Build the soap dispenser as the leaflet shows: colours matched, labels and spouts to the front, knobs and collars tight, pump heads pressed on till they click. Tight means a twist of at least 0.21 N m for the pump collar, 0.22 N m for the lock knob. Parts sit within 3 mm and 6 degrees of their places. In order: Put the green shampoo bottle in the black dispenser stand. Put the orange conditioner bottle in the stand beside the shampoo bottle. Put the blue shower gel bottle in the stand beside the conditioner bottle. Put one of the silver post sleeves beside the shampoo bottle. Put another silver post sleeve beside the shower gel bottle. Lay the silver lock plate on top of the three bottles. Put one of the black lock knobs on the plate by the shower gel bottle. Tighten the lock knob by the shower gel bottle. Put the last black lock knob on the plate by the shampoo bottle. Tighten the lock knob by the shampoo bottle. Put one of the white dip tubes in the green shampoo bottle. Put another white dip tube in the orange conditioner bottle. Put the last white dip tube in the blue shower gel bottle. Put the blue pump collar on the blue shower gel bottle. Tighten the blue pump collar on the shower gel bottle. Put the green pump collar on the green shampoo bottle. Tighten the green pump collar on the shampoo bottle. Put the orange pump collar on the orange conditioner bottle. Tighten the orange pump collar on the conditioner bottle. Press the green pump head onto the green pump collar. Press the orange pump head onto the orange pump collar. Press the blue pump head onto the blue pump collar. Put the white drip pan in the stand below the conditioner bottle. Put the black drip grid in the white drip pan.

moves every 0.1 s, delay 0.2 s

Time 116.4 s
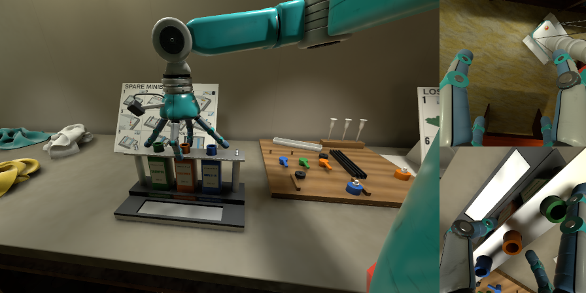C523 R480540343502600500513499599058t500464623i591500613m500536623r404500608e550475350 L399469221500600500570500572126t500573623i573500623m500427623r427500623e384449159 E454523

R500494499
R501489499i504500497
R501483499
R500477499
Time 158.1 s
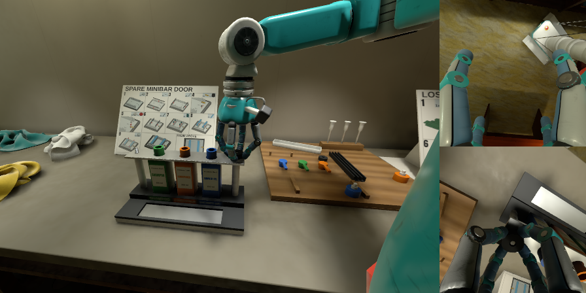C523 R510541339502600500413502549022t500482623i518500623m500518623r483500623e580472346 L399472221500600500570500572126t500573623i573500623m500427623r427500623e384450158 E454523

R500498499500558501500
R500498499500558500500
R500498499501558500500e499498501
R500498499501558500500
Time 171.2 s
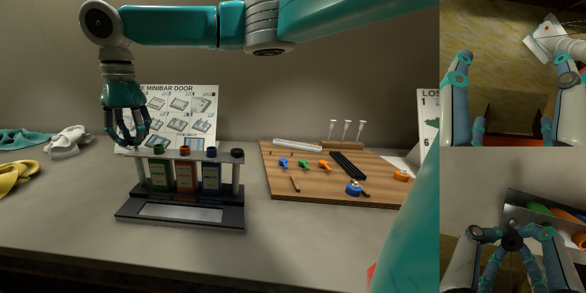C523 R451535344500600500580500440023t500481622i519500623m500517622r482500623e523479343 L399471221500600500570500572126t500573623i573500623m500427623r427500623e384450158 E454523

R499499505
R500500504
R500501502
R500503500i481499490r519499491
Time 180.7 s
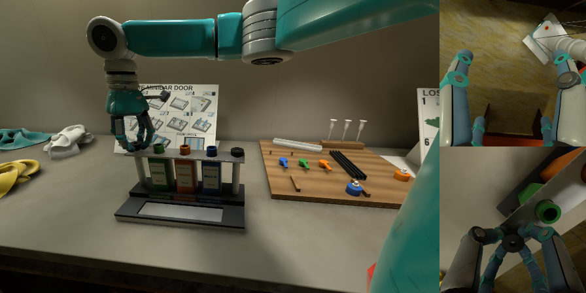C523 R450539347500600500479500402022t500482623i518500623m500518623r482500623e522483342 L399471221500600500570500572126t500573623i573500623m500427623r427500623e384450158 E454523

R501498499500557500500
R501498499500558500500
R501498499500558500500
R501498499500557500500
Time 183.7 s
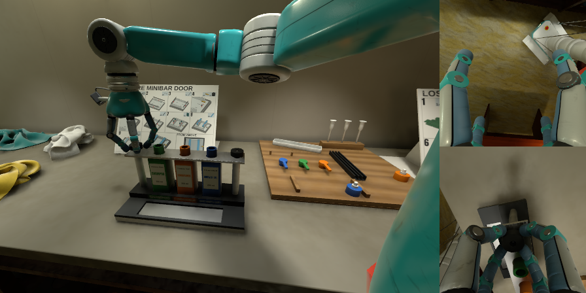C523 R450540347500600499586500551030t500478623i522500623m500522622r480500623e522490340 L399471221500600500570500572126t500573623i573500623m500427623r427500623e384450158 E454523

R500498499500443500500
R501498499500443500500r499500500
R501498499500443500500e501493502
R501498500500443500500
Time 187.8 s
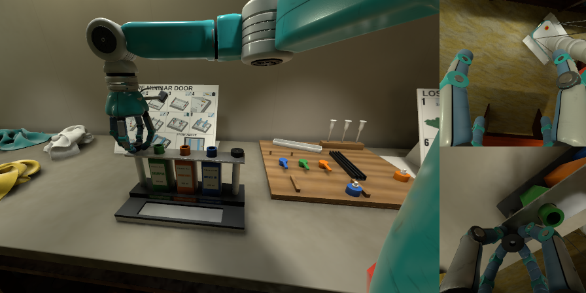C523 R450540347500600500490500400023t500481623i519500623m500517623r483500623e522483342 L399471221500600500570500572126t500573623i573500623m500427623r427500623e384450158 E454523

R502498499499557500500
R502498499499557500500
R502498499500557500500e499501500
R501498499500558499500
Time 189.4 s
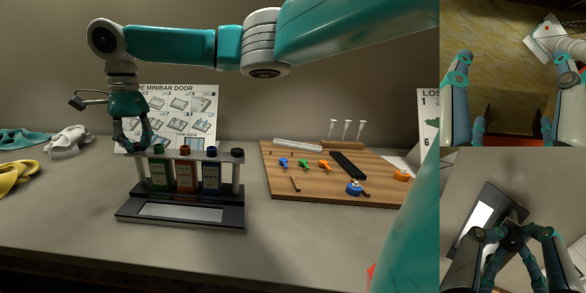C523 R450540347500600500540500592022t500482623i519500623m500518623r483500623e522488341 L399471221500600500570500572126t500573623i573500623m500427623r427500623e384450158 E454523

R501498499500553500500e500503499
R501498499500534500500
hold
hold
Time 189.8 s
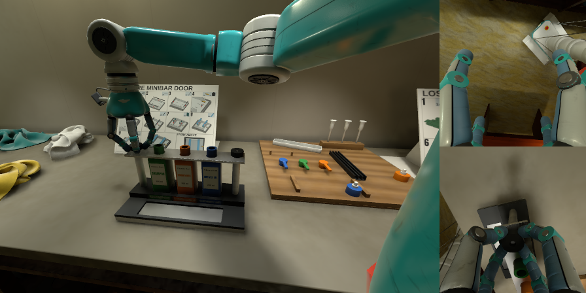C523 R450540347500600499593500536022t500482623i519500623m500517623r483500623e522491340 L399471221500600500570500572126t500573623i573500623m500427623r427500623e384450158 E454523

hold
R501498499501499500500t500507497i490500496m500489496r510500496
R501498499501498500500t500499500i499500500m500499500r501500500
R501498499500496500500t500499500i501500500m500501500r499500500
R500498500500491500500t500498500i502500500m500503500r497500500
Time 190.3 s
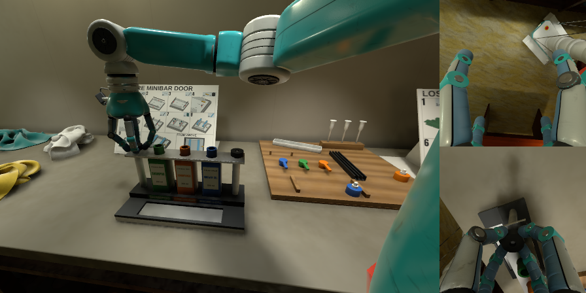C523 R450540347500600500595500532023t500482623i519500623m500518623r483500623e522491340 L399471221500600500570500572126t500573623i573500623m500427623r427500623e384450158 E454523

R500498500500473500500t500497499i503500499m500504499r496500499
R500498499500454500500t500495499i505500499m500506499r494500499
R501498499500445500500t500496500i504500500r495500500
R501498500500443500500t500498500i502500500m500503500e501493502
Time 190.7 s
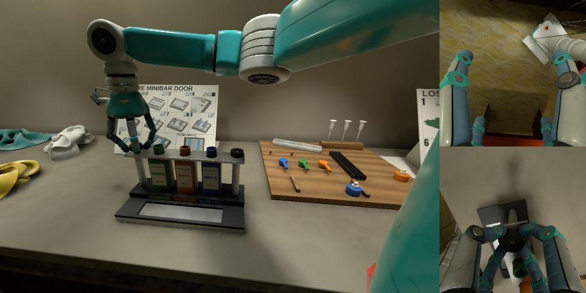C523 R450540347500600500586500551028t500479623i521500623m500520623r480500623e522491340 L399471221500600500570500572126t500573623i573500623m500427623r427500623e384450158 E454523

R501497500500443501500
R501497500500443501500
R500498499500443500500
R500498499500443500500
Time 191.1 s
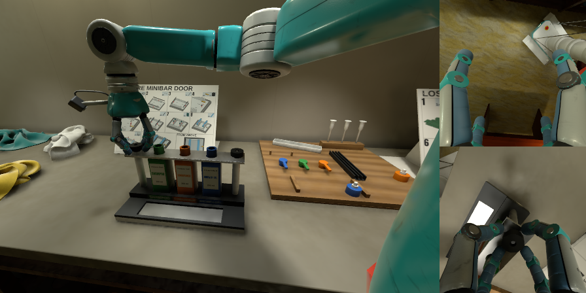C523 R450540347500600500519500598036t500475623i525500623m500525623r475500623e522488341 L399471221500600500570500572126t500573623i573500623m500427623r427500623e384450158 E454523

R500498499500443500500e499494501
R501498499500443500500
R501498500500442500500
R501498500500442500500
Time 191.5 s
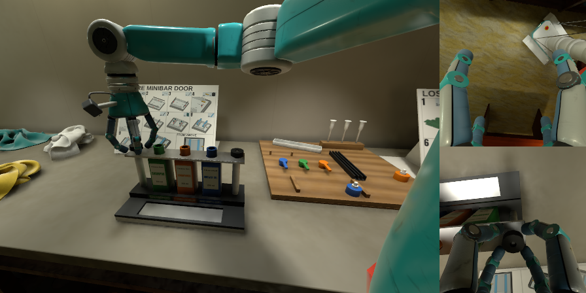C523 R450540347500600500447500585036t500475623i524500623m500525623r475500623e522486341 L399471221500600500570500572126t500573623i573500623m500427623r427500623e384450158 E454523

R501498500500443500500
R501498499500443500500e500494501
R500498499500443500500
R500498499500443501500
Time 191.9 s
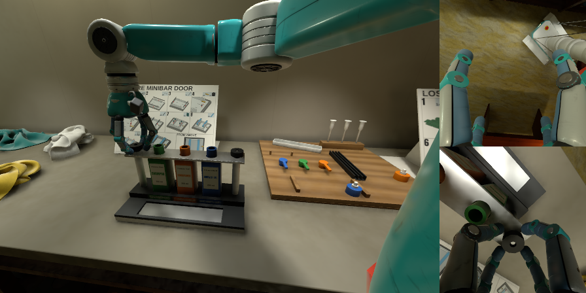C523 R450540347500600500401500514036t500475623i524500623m500525623r475500623e522485341 L399471221500600500570500572126t500573623i573500623m500427623r427500623e384450158 E454523

R501499499500443500500
R501498500500443500500
R500497499500443500500
R500498499500443501500e500495501
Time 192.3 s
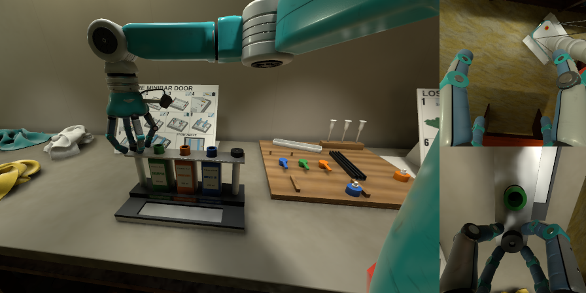C523 R450540347500600500432500427036t500475623i524500623m500525623r475500623e522484342 L399471221500600500570500572126t500573623i573500623m500427623r427500623e384450158 E454523

R501498499500443501500
R501498500501443500500
R501498500501442500500
R500498499500442500500
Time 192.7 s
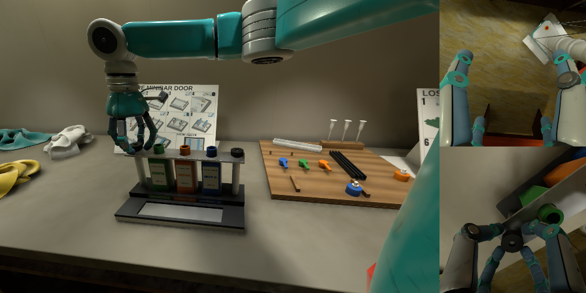C523 R450540347500600499511499401036t500475623i524500623m500525623r475500623e522482342 L399471221500600500570500572126t500573623i573500623m500427623r427500623e384450158 E454523

R501498499500443500500
R501498499500447500500e500497500
R501498500500467500500
R500498500500488500500
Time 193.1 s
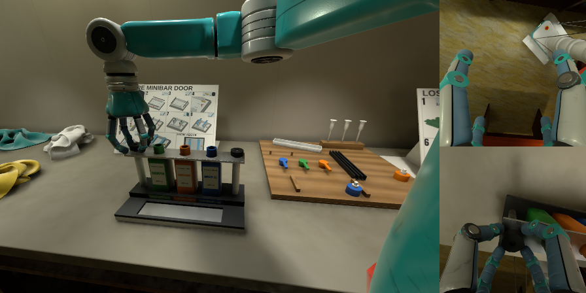C523 R450540347500600500583500444036t500475623i524500623m500525623r475500623e522482342 L399471221500600500570500572126t500573623i573500623m500427623r427500623e384450158 E454523

hold
R501498499
hold
Rt500504500i497500500m500497500r504500500
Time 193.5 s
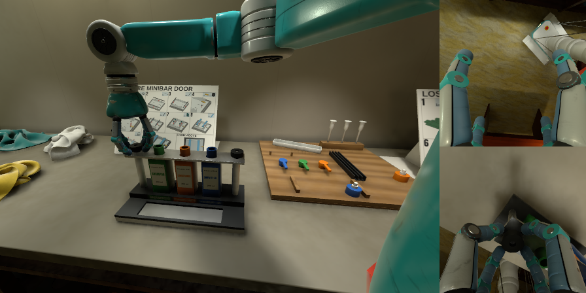C523 R450541347501600500596499472036t500475623i524500623m500525623r475500623e522482342 L399471221500600500570500572126t500573623i573500623m500427623r427500623e384450158 E454523

R500498499500501501500t500505500m500496500r505500500
R500498499500503501500i496500500m500496500r505500500
R501498500500504500500t500505500i496500500m500496500r505500500
R501498500500508500500t500505500i496500500m500496500r505500500
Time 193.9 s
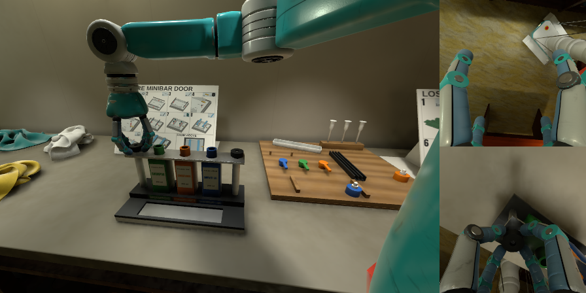C523 R450540347500600500596500470030t500479623i522500623m500522623r478500623e522482342 L399471221500600500570500572126t500573623i573500623m500427623r427500623e384450158 E454523

R501498499500527500500t500499500i496500500m500496500r505500500
R501499499500547500500t500501499i500500501m500499500r501500499
R501499500500555500500t500507497i493500497m500493497r508500496e499500500
R501498500500557500500t500513494i485500492m500486493r515500492
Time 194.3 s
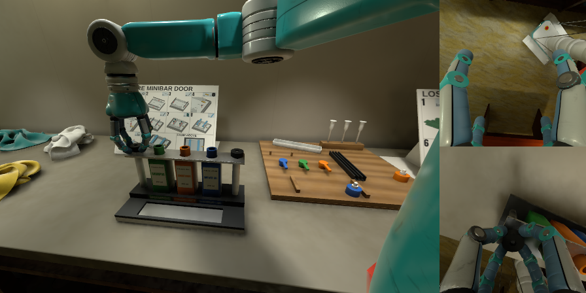C523 R450540347500600500582500443026t500480624i520500623m500519623r481500624e522482342 L399471221500600500570500572126t500573623i573500623m500427623r427500623e384450158 E454523

R501498500500557500500t500512495i486500493m500487494r514500493
R501498499500557500500
R501497499500558500500
R501498499499558500500t500511495i486500494m500487494r515500493e499500500
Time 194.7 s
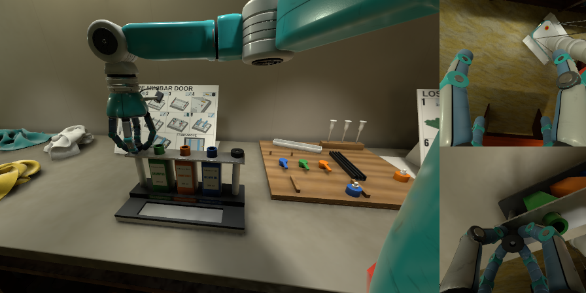C523 R450541347500600500522500403023t500482623i519500622m500518623r482500623e522483342 L399471221500600500570500572126t500573623i573500623m500427623r427500623e384450158 E454523

R501498499499557500500t500513494i484500492m500485492r517500491
R501498499500557500500i483500492m500484492r518500491
R501498499500557499500t500514493i482499491m500482491r519499490
R501498499500557500500
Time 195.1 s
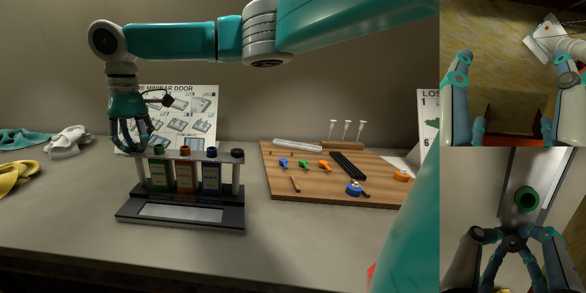C523 R450541347500600500432500427023t500482623i519500622m500518622r482500623e522483342 L399471221500600500570500572126t500573623i573500623m500427623r427500623e384450158 E454523

R501498499500558500500r519499490e501501500
R502497499500558500500i482499491r519499490
R501497499500557500500
R501498499500557500500
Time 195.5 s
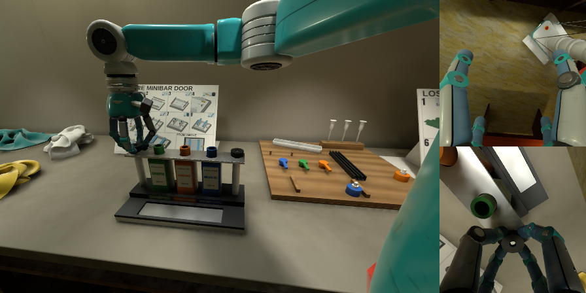C523 R450540347500600500400500504022t500482623i518500622m500518622r482500623e522485341 L399471221500600500570500572126t500573623i573500623m500427623r427500623e384450158 E454523

R501498499500558500500
R501498498500558500500e501501500
R501498498500557500500
R501498499500557500500
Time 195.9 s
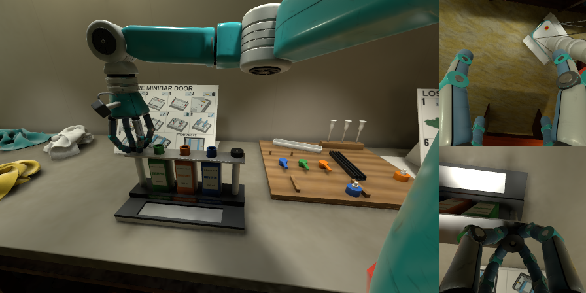C523 R450541347501600500439501579022t500482623i518500622m500518623r483500623e522487341 L399471221500600500570500572126t500573623i573500623m500427623r427500623e384450158 E454523

R501498499500557500500
R501498499500557500500
R501498499500557500500i482499490r518499490
R501498499501558500500i482499490r518499490e501504499
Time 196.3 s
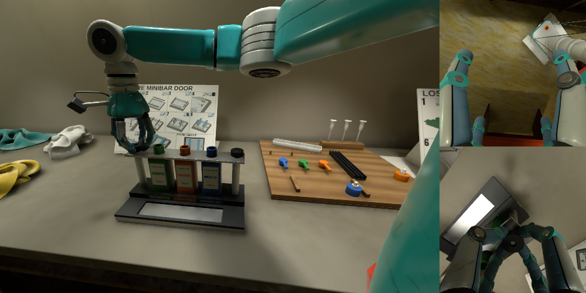C523 R450540347501600499520500598022t500482623i519500623m500518623r483500623e522488341 L399471221500600500570500572126t500573623i573500623m500427623r427500623e384450158 E454523

R501498499501558500500i482499490r518499491
R501498499500553500500
R501497499500533500500i482499490r518499491
R501498499500512500500i482499490r518499491
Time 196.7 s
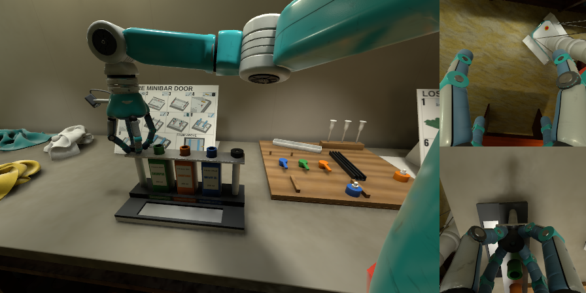C523 R450541347500600500587500549022t500482623i519500622m500518622r483500623e522490340 L399471221500600500570500572126t500573623i573500623m500427623r427500623e384450158 E454523

Ri482499490r518499490
Ri482499490r518499490
Rt500511495i486499493m500487493r514499493
R501497499500499500500t500504498i495500498m500495498r505500498
R501497499500498500500t500499500i501500500m500501500r499500500
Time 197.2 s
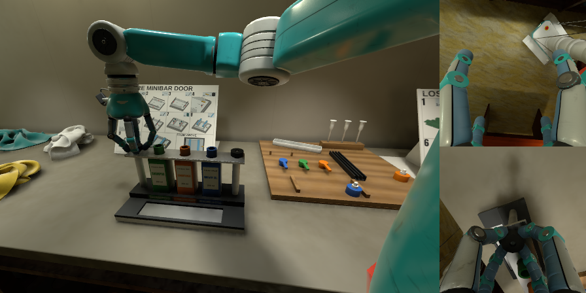C523 R450541347500600500595500531022t500482623i519500622m500518622r483500623e522492340 L399471221500600500570500572126t500573623i573500623m500427623r427500623e384450158 E454523

R501498500500496500500t500498500i502500500m500502500r498500500
R501498499500491500500t500497500i503500500m500503500r497500500
R501498499501473500500t500496500i504500500m500504500r496500500e501494502
R500498500501454500500i503500500
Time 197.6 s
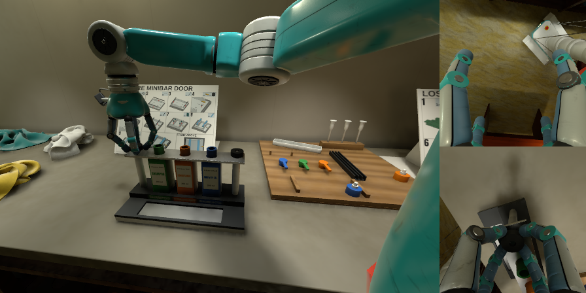C523 R450541347500600499593500536027t500479623i521500623m500520623r481500623e522491340 L399471221500600500570500572126t500573623i573500623m500427623r427500623e384450158 E454523

R500497500500445500500i501500500r497500500
R500497499499443500500i501500500m500502500r498500500
R501498499500443501500r498500500
R501499500500443501500
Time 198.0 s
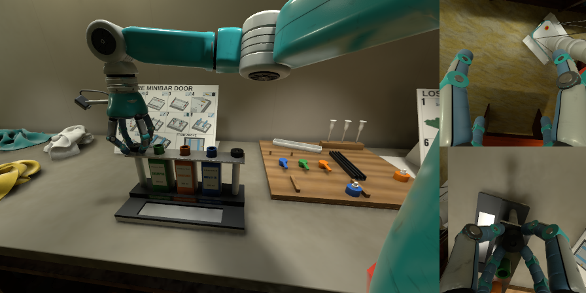C523 R450540347501600500550500587034t500476623i524500623m500523623r477500623e522489340 L399471221500600500570500572126t500573623i573500623m500427623r427500623e384450158 E454523

R501498500500443500500t500499500e500492502
R500497499500443500500
R500498499500443500500
R501499499500443500500
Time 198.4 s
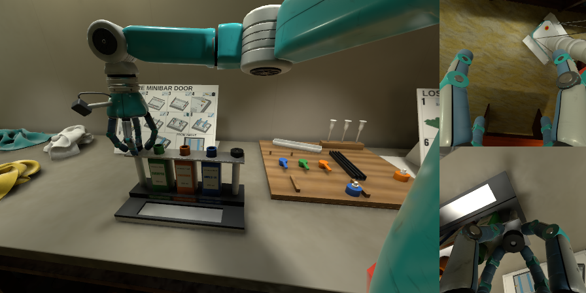C523 R450540347500600500466500594035t500476623i524500623m500524623r475500623e522487341 L399471221500600500570500572126t500573623i573500623m500427623r427500623e384450158 E454523

R501498500500443500500
R501497500500442500500
R501498499500442500500
R500498499500443500500e500495500
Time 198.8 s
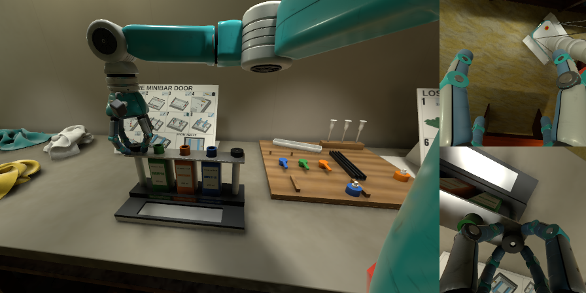C523 R450540347500600500407500536036t500475623i524500623m500524623r475500623e522486341 L399471221500600500570500572126t500573623i573500623m500427623r427500623e384450158 E454523

R500498500500443500500
R500497500500443501500
R501499499500443500500
R501498499500443500500
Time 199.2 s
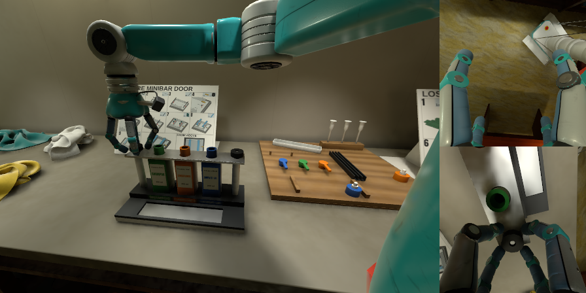C523 R450541347500600500412500452036t500475623i524500623m500524623r475500623e522484341 L399471221500600500570500572126t500573623i573500623m500427623r427500623e384450158 E454523

R501498499500443500500e500494501
R501498500500443500500
R500498499500443501500
R500498499500443501500
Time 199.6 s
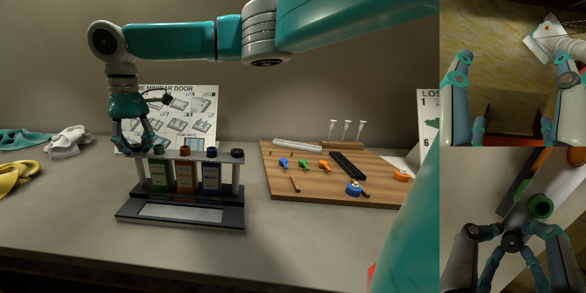C523 R450541347500600500469500405036t500475623i524500623m500524623r475500623e522483342 L399471221500600500570500572126t500573623i573500623m500427623r427500623e384450158 E454523

R501498500501443500500
R501498500501442500500
R501498499500442500500e500495501
R501498499500447500500
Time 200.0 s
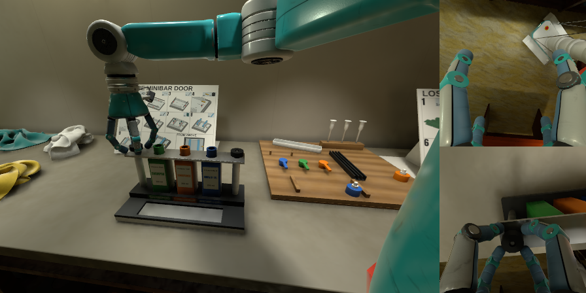C523 R450541347500600500552500414036t500475623i524500623m500524623r475500623e522482342 L399471221500600500570500572126t500573623i573500623m500427623r427500623e384450158 E454523

R500497499500467500500
R500497499500488500500
hold
hold
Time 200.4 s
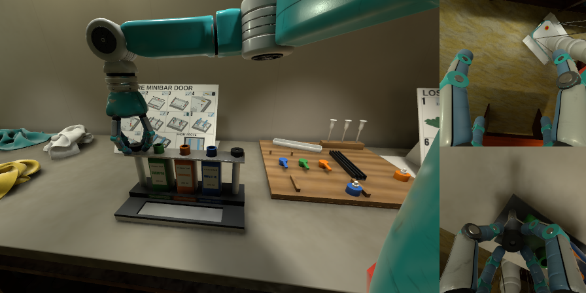C523 R450540347501600500596500471036t500475623i524500623m500524623r475500623e522481342 L399471221500600500570500572126t500573623i573500623m500427623r427500623e384450158 E454523

R501499500500501501500t500505500i497500500m500497500r504500500
R501499500500503501500i496500500m500496500r505500500
R501498500500504500500t500505500i496500500m500496500
R501497499500508500500t500505500i496500500m500496500r505500500
R500498499500527500500t500502500i496500500m500496500r505500500
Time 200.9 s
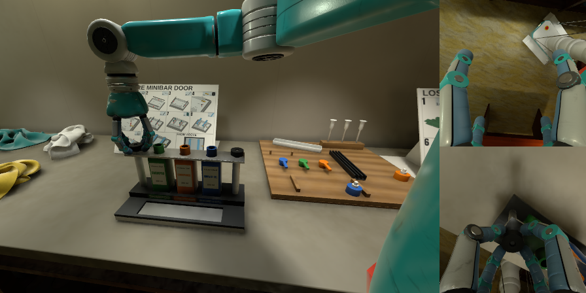C523 R450540347500600500595500470032t500477623i523500623m500523623r477500623e522481342 L399471221500600500570500572126t500573623i573500623m500427623r427500623e384450158 E454523

R501498499500547500500t500500499i495500500m500496500r505500500
R501498499500555500500t500504499i497500499m500497499r503500499
R501499500500557500500t500510496i490500495m500490495r510500495e500500500
R501499500500557500500t500515493i483500491m500484491r518500490
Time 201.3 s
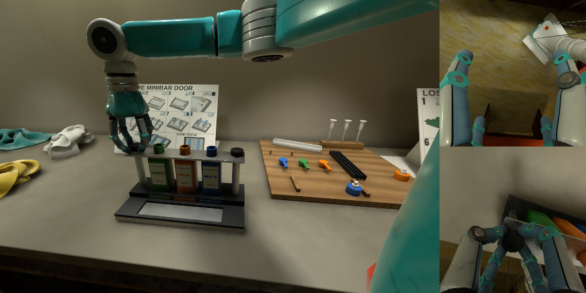C523 R450540347500600500582500443026t500480624i520500623m500520623r481500624e522481342 L399471221500600500570500572126t500573623i573500623m500427623r427500623e384450158 E454523

R501498499500557500500t500515492i481500490m500481490r520500489
R501498499499557500500
R501498499499558500500t500514493
R501498499500558500500
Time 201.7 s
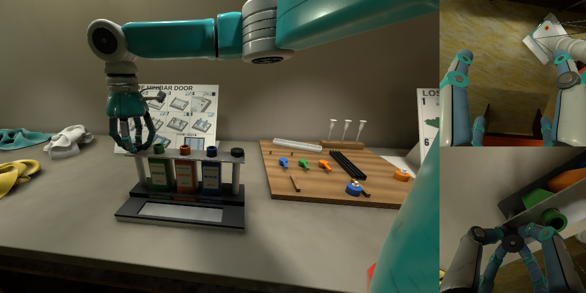C523 R450540347500600500512500401023t500482623i518500623m500518622r482500623e522482342 L399471221500600500570500572126t500573623i573500623m500427623r427500623e384450158 E454523

R501498499500557499500e500501499
R501498499500557500500
R501498499500557500500
R501498499500557500500e500501500
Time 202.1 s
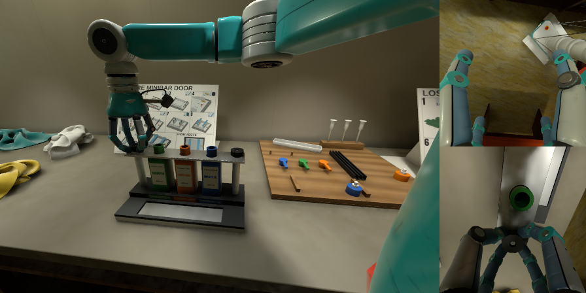C523 R450541347500600500424500434022t500482623i518500623m500518622r482500623e522484342 L399471221500600500570500572126t500573623i573500623m500427623r427500623e384450158 E454523

R501498499500557500500
R501498499500558500500
R501498499500558500500
R501498499500557500500
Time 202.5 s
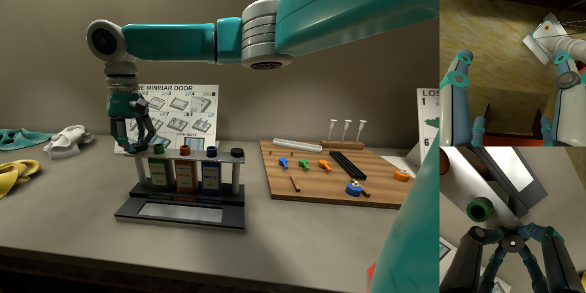C523 R450541347500600500401500514022t500482623i518500623m500518622r482500623e522485342 L399471221500600500570500572126t500573623i573500623m500427623r427500623e384450158 E454523

R501498499500557500500e501503499
R501498499500557500500
R501498499500557500500
R501498499500558500500e501503500
